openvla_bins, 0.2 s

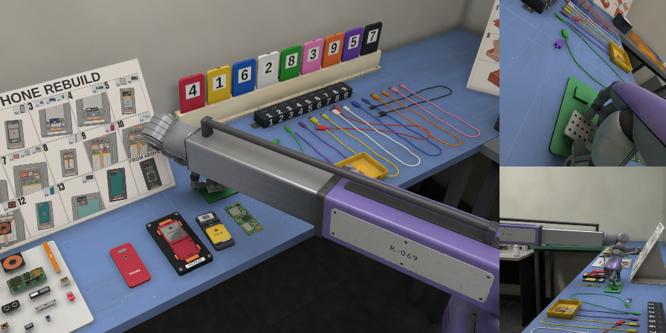R -90 51 1263, -3 77 64, 95 -18 26, 14, tips 17 25 104, 17 71 105, 6 36 86, -9 31 77, -18 32 69. Base. Camera 851, 3 -77 -63

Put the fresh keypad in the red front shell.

128 128 128 128 128 128 0 129 129 127 129 128 128 128 128 128 128 128 128 129 127 127 128 128 128
